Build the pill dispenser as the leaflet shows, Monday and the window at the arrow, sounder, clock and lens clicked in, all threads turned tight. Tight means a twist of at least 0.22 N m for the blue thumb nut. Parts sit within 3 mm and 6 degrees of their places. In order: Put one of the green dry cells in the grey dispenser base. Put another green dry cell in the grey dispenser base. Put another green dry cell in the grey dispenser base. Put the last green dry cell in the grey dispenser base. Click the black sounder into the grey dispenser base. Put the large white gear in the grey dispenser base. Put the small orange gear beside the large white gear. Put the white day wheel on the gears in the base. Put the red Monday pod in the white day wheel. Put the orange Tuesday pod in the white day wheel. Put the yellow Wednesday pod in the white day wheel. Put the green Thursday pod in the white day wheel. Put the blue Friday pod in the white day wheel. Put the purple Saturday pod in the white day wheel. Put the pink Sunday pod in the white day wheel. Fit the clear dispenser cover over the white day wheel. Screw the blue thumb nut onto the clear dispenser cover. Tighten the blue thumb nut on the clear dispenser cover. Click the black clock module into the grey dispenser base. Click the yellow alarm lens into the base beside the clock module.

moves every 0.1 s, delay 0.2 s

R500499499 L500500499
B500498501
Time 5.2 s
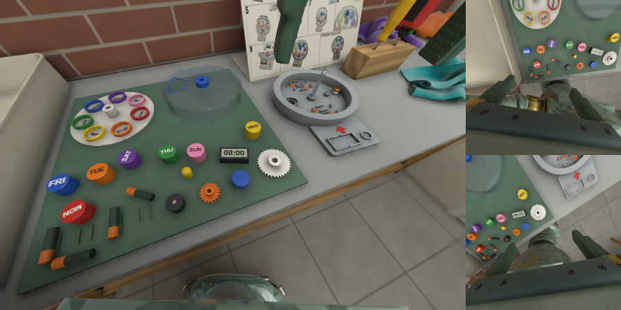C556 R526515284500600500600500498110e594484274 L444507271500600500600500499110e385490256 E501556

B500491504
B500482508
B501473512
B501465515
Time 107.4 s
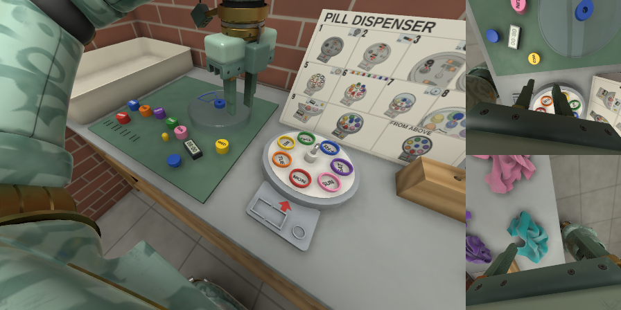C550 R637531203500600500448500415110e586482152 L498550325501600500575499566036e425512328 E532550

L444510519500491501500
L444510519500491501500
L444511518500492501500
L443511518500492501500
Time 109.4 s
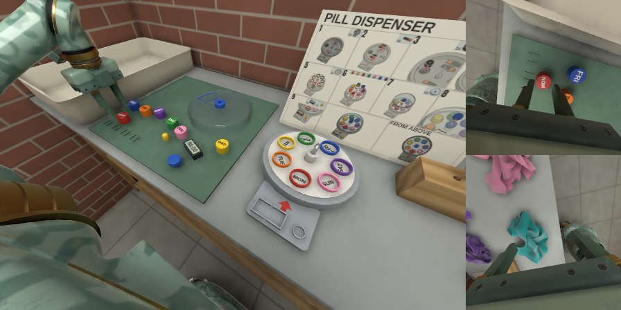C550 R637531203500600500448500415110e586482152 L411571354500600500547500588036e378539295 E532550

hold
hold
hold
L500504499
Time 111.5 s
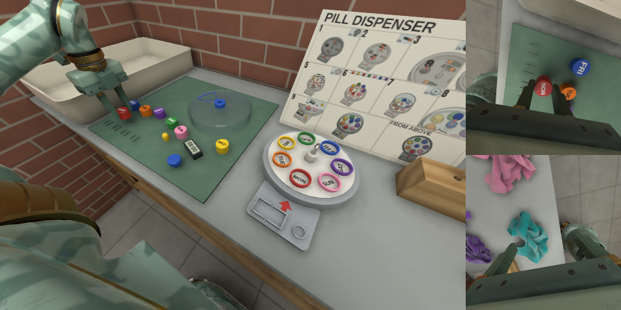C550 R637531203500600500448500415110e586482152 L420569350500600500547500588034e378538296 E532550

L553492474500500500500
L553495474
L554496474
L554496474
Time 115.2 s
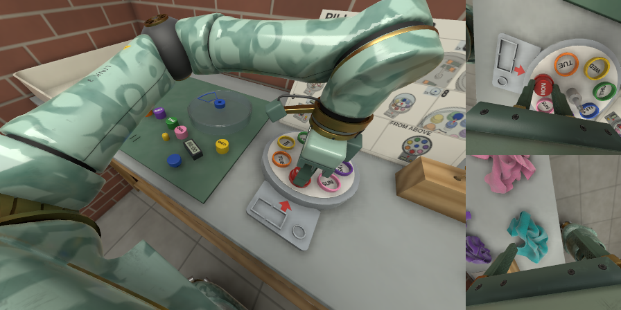C550 R637531203500600500448500415110e586482152 L537570295500600500547500588046e474523329 E532550

hold
L499492500
L497480501
L485476508
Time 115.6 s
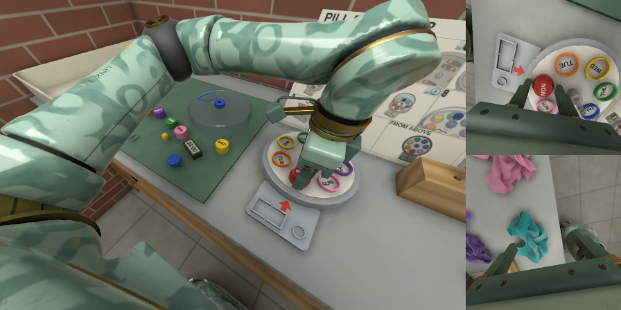C550 R637531203500600500448500415110e586482152 L536569295500600500547500588049e473522329 E532550

L467482520
L453490530
L448496533
L447499533
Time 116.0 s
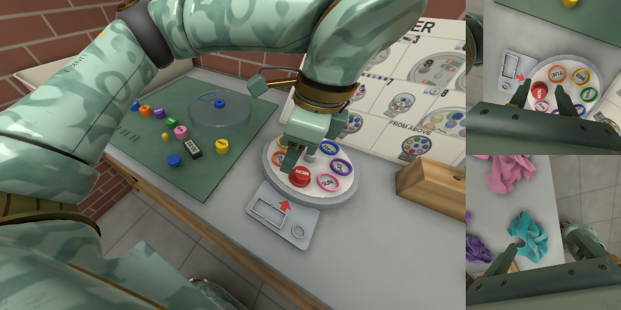C550 R637531203500600500448500415110e586482152 L524562303501600500547499588049e459518332 E532550

L447501532e439505500
L446502533e440508495
L446502533
L446502533
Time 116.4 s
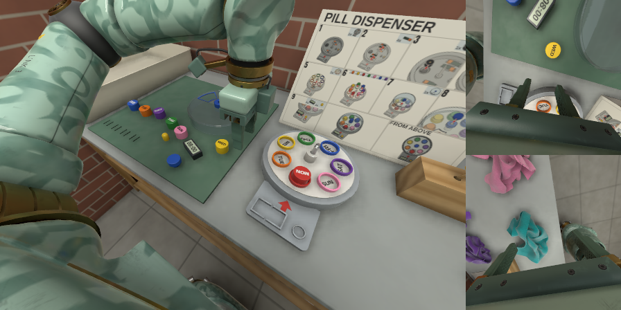C550 R637531203500600500448500415110e586482152 L501562317501600500547499588049e431520332 E532550

L446502533
L446502534
L446502534
L447502533
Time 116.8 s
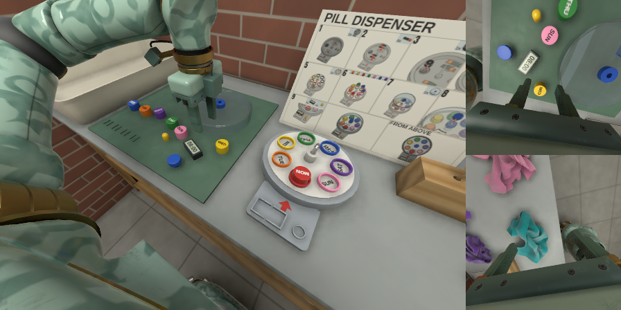C550 R637531203500600500448500415110e586482152 L478563332501600500547499588049e408523324 E532550

L447502533
L447503534
L446503534
L446504533500500500500
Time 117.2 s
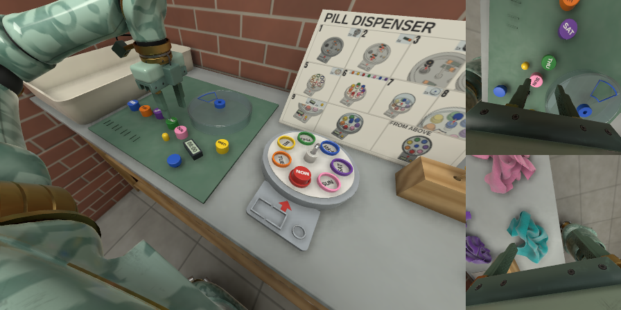C550 R637531203500600500448500415110e586482152 L455564346501600500547500588049e393528314 E532550

L447506533
L454508529
L464509522
L476509515
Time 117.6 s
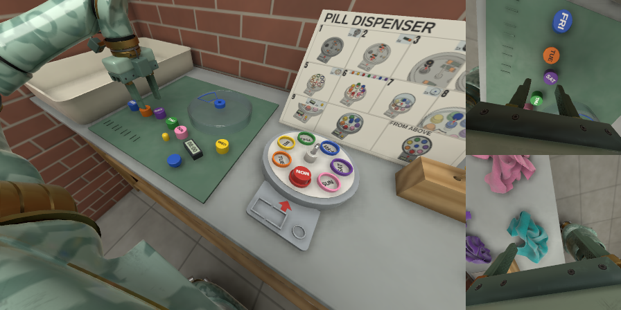C550 R637531203500600500448500415110e586482152 L433567359501600500547500588049e387532308 E532550

L487509509
L494506504
hold
L499500500
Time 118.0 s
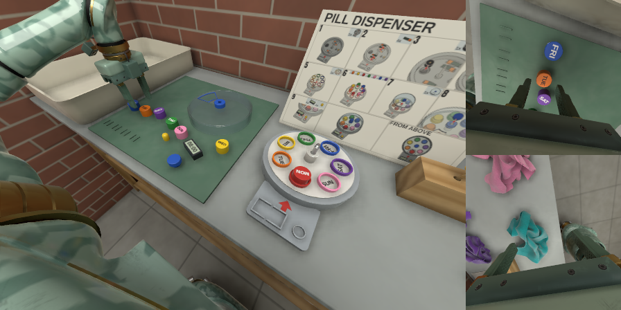C550 R637531203500600500448500415110e586482152 L426571364501600500547500588049e386534307 E532550

hold
hold
L500509500
L501518500
L500518500
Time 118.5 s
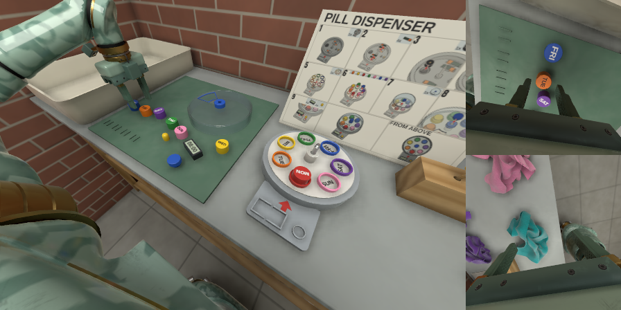C550 R637531203500600500448500415110e586482152 L426572364500600500547500588049e386534306 E532550

L500511500
L500505499
hold
hold
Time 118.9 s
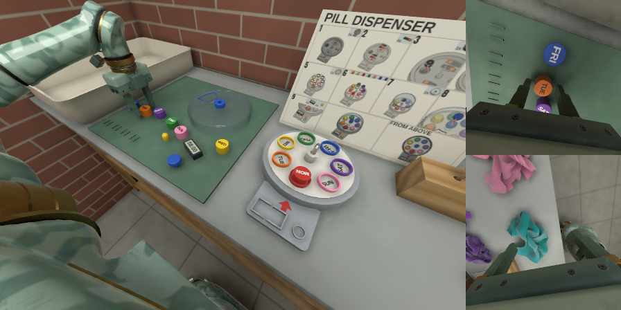C550 R637531203500600500448500415110e586482152 L426578364500600500547500588049e385535306 E532550

hold
L500499500500500500483
hold
hold
hold
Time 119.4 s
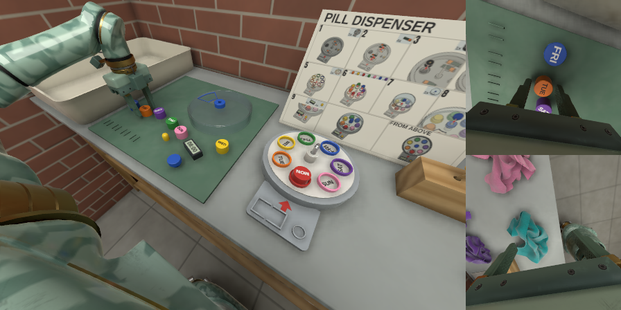C550 R637531203500600500448500415110e586482152 L426578364500600500547500588034e385535306 E532550

L501493499500500500497
L502480498
L510469494
L524464486
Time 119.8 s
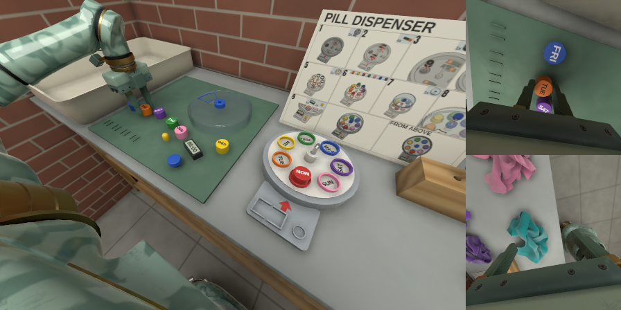C550 R637531203500600500448500415110e586482152 L426574364500600500547500588034e386534306 E532550

L537468479
L544477475
Re500500501 L548487473e515486514
L550494472
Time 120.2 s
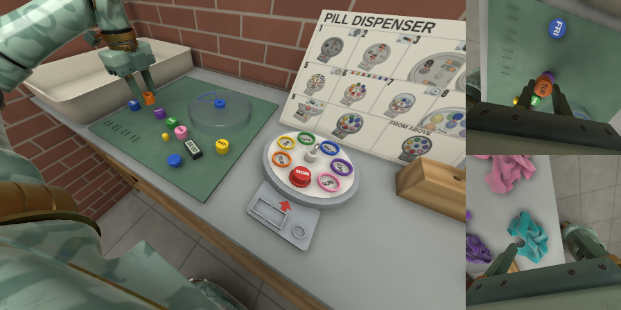C550 R637531203500600500448500415110e586482152 L441561356500600501547499588034e390530311 E532550

L551497471
L551500471
L552501471500500500500
L552501471
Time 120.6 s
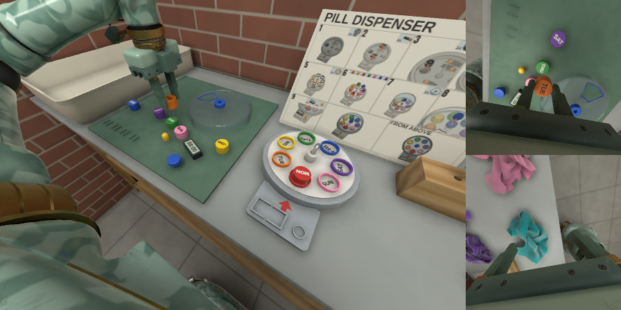C550 R637531203500600500448500415110e586481152 L463559344500600501547500588034e399525318 E532550

L552501471
L551501471
L552501471
L552501471
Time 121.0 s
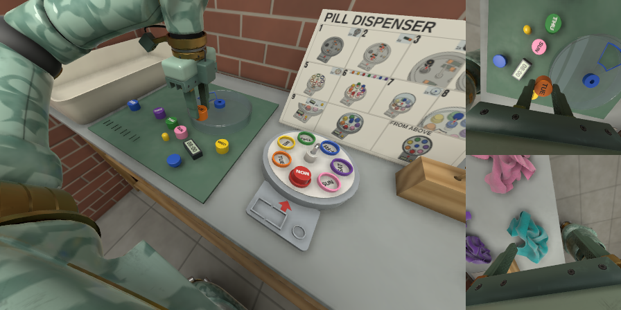C550 R637531203500600500448500415110e586481152 L485559332499600501547500588034e416522328 E532550

L552502471
L552502471
L551503471
L550505472
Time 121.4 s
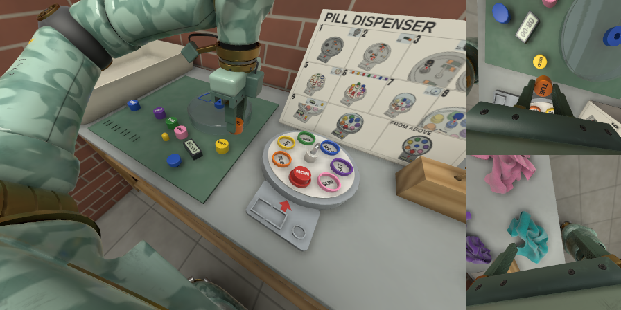C550 R637531203500600500448500415110e586481152 L508560320499600501547500588034e439520333 E532550

L543507476
L532508482
L521508488
L512508494
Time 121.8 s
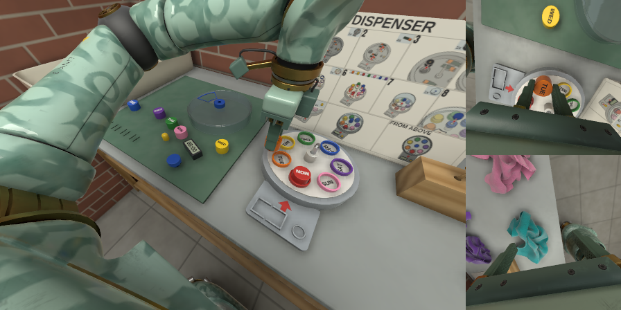C550 R637531203500600500448500415110e585481152 L526562310500600501547500588034e459521332 E532550

L505506497
hold
hold
hold
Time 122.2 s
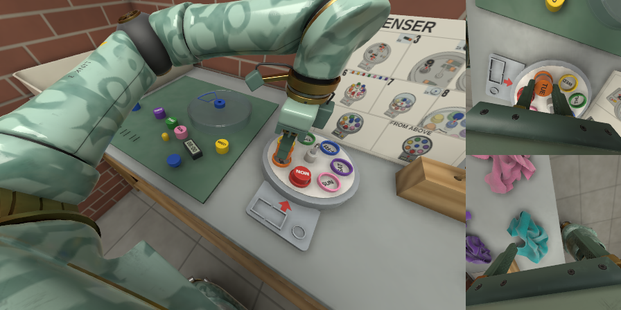C550 R637531203500600500448500415110e586481152 L529565308500600500547500588034e463522332 E532550

L500505500
L500510500
L499510500
L499507500
L500506499
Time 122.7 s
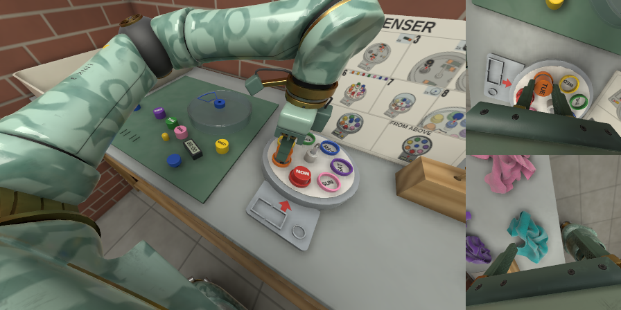C550 R637531203500600500448500415110e586481152 L529568308500600500547500588034e462524332 E532550

L500507500
hold
hold
hold
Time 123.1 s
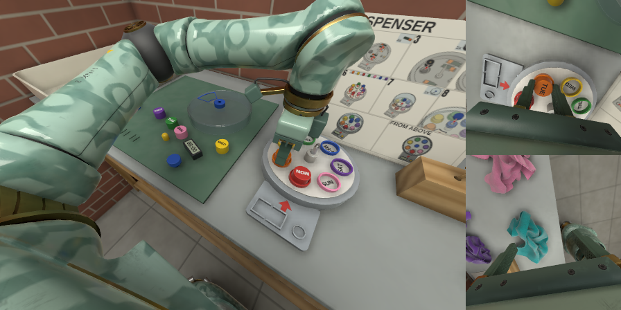C550 R637531203500600500448500415110e586482152 L529570308501600500547500588034e462525333 E532550

L499501500500500500515
hold
hold
hold
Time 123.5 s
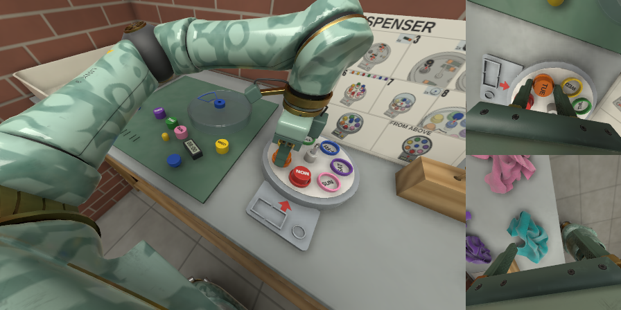C550 R637531203500600500448500415110e586482152 L529571308500600500547500588049e462526333 E532550

L500497499
L499488499
L496479501500501500500
L484480506500509500500
L471486512500518500500
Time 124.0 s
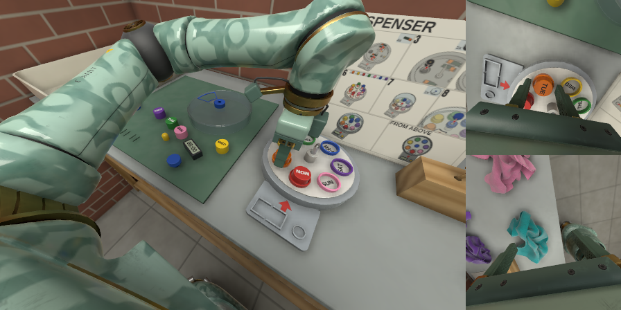C550 R637531203500600500448500415110e586481152 L529567308500600500547500588049e462523332 E532550

L463494515500525500500
L462500515500528501500
L464503515500530501500
L464505514500530500500
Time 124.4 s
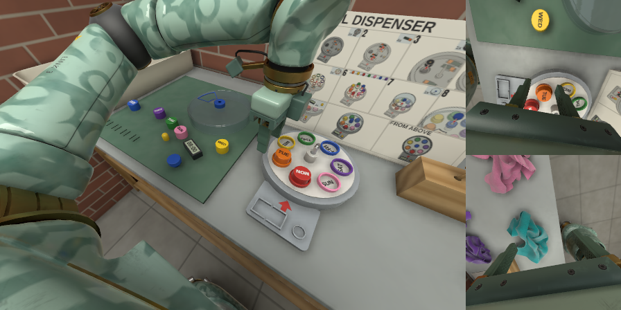C550 R637531203500600500448500415110e586482152 L516563313501600500571499571049e446519333 E532550

L464507514500528500500
L466509514500525501500
L472510511500518501500
L480510508500511501500
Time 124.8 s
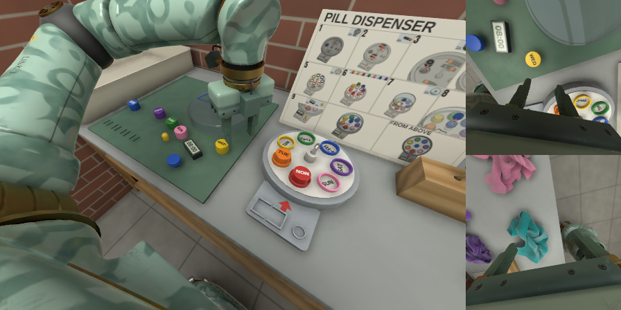C550 R637530203500600500448500415110e586482152 L501565320501600500594499534049e428520331 E532550

L489510504
L495508502500501500500
L498504501
hold
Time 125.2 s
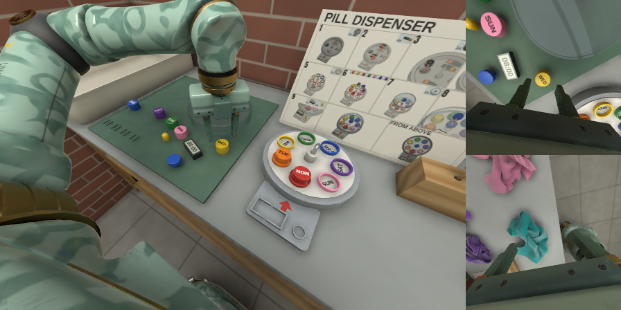C550 R637531203500600500448500415110e586482152 L493570323500600500598500521049e422523330 E532550

hold
L500509500
L500518500
L500517500
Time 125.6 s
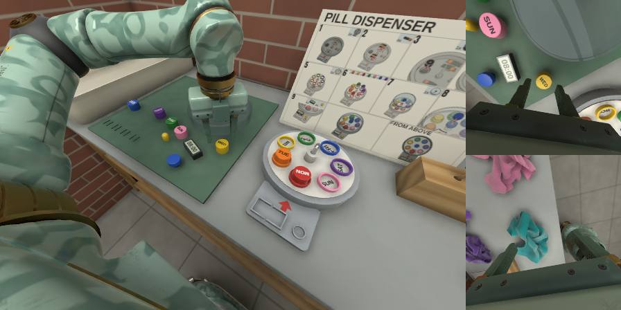C550 R637531203500600500448500415110e586482152 L493571323500600500598499521049e422524330 E532550

L500511500
L500505499
hold
hold
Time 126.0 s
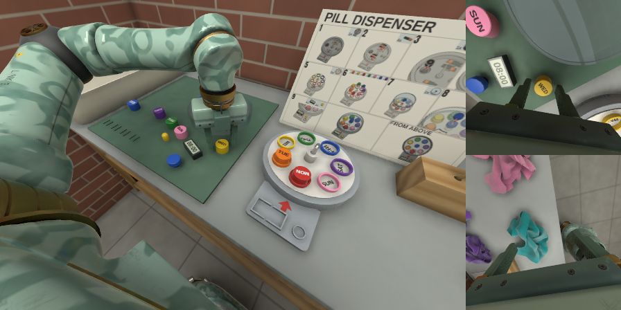C550 R637531203500600500448500415110e586481152 L493578323500600500598500521049e422526331 E532550

L500500500500500500483
hold
hold
hold
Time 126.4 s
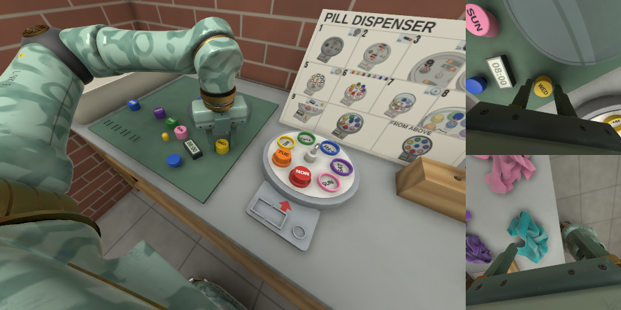C550 R637531203500600500448500415110e586481152 L493578323500600500598500521034e422526331 E532550

L500498499
L505489499
L512480499
L527477499
L542478498
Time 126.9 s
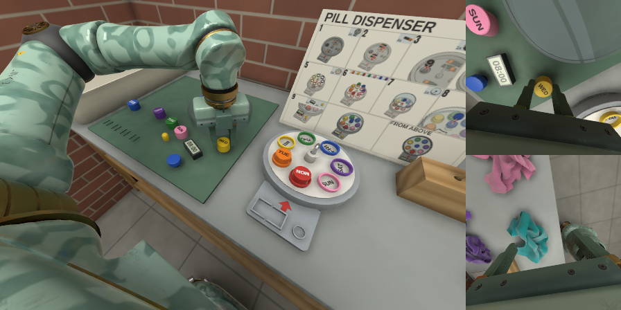C550 R637530203500600500448500415110e586481152 L496574323500600500598500521034e425524331 E532550

L550480498
L552483498
L551487497
L548491497
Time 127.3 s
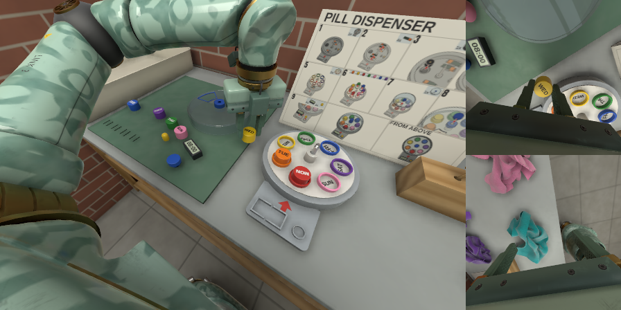C550 R637531203500600500448500415110e586481152 L516565323500600500598500521034e445518333 E532550

L538496498
L526501499
L514505500
L506506501
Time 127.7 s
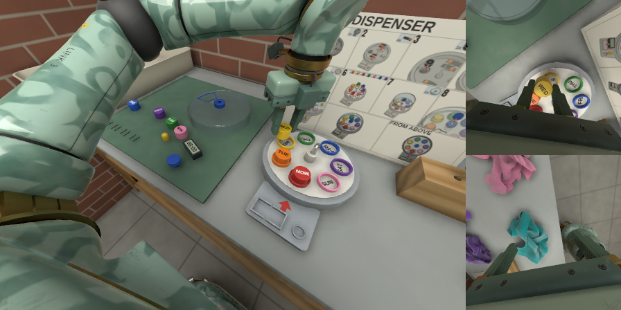C550 R637531203500600500448500415110e585481152 L533563322500600500598500521034e462515331 E532550

L502504500
hold
hold
hold
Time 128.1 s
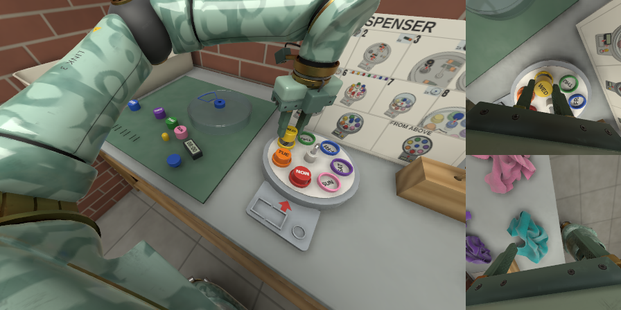C550 R637531203500600500448500415110e586481152 L535565322500600500598500521034e464516330 E532550

L500505500e500508502
L501510500
L500510500
L500508499
L500506499
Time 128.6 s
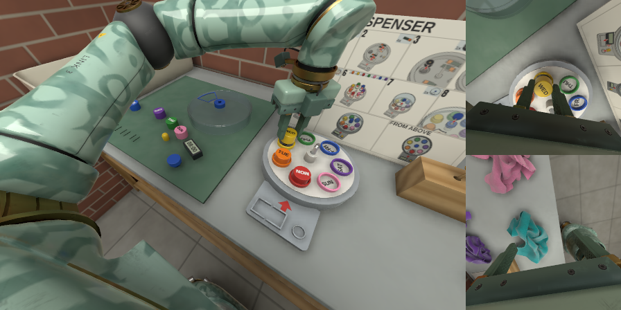C550 R637531203500600500448500415110e586482152 L535568322500600500598500521034e464520331 E532550

L499505500
L499503500
hold
L500500500500500500497
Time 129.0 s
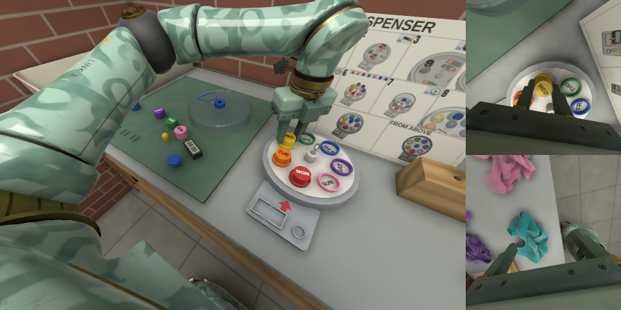C550 R637531203500600500448500415110e586482152 L535571322500600500598500521034e464521332 E532550

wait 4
L499500499500500500515
hold
hold
L500500500
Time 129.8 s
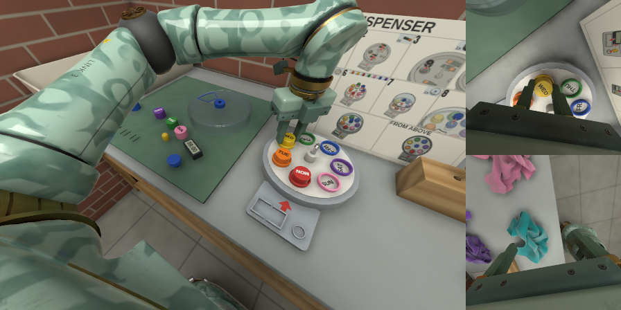C550 R637531203500600500448500415110e586482152 L535571322500600500598500521047e464521332 E532550

L499493500
L497481500
L485476504
L465481511500498500500
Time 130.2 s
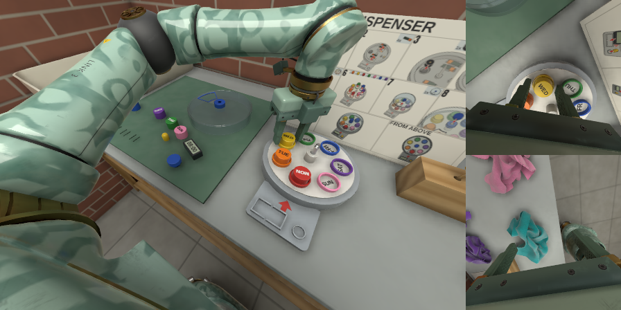C550 R637531203500600500448500415110e586481152 L535569322500600500598500521049e463519331 E532550

L449489517500497500500
L443495519500497500500
L442499518499496500500
L442501518499496501500
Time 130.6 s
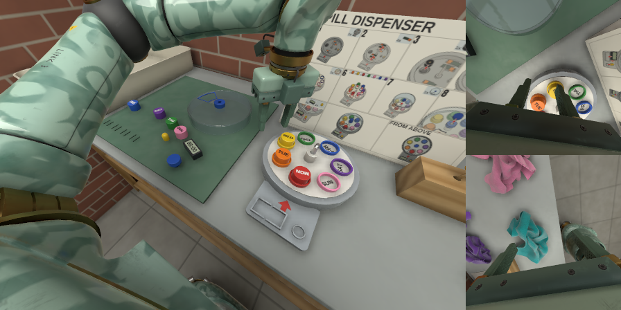C550 R637531203500600500448500415110e586482152 L519562327501600500597499524049e444516332 E532550

L441501518500496501500
L441501518500495501500
L441502518500495501500
L441503519500496501500
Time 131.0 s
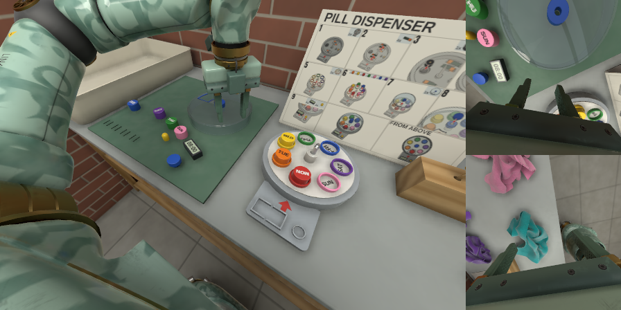C550 R637531203500600500448500415110e586482152 L493562335501600500596499530049e419519328 E532550

L442504519500496501500
L443506518500496501500
L450507516
L462508512
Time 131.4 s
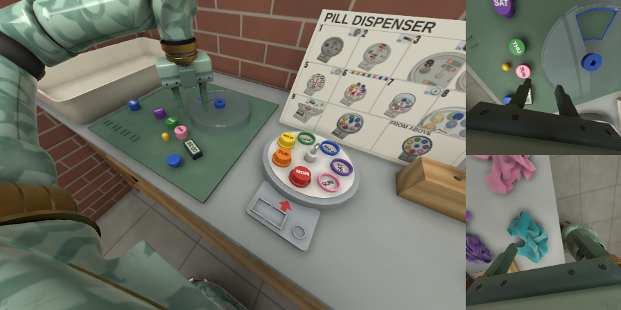C550 R637531203500600500448500415110e586482152 L468564343501600500593500536049e399524318 E532550

L475509508501499500500
L486509504
L493506502500500501500
hold
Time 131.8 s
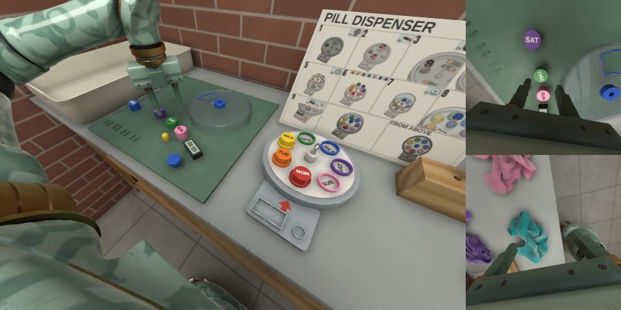C550 R637531203500600500448500415110e586482152 L454568347501600500593499538049e392529313 E532550

hold
hold
L500508499
L501515499
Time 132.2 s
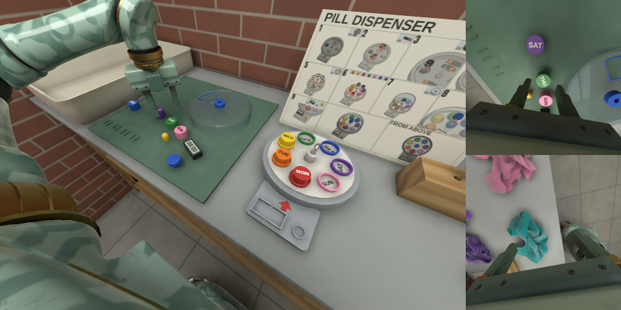C550 R637531203500600500448500415110e586482152 L453569348500600500593500537049e392529313 E532550

L501517499
L500515499
L499512499
L500508500
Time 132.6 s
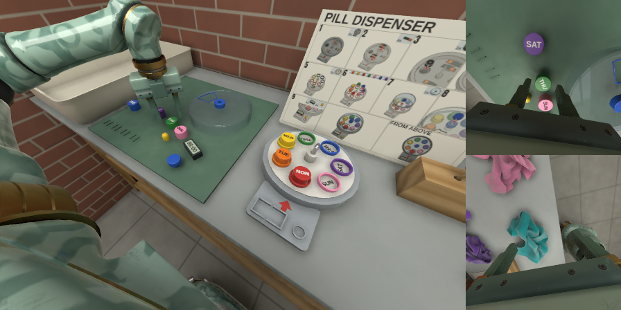C550 R637531203500600500448500415110e586482152 L453575348500600500593500537049e391531312 E532550

hold
L500500500
hold
hold
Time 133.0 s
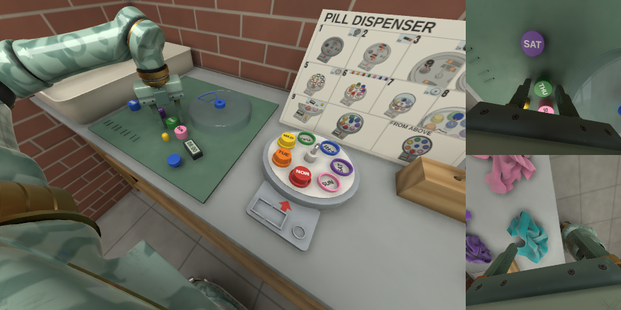C550 R637531203500600500448500415110e586482152 L453578348500600500593500537049e391531312 E532550

L500500499500500500483
hold
hold
L499499500
L501492500
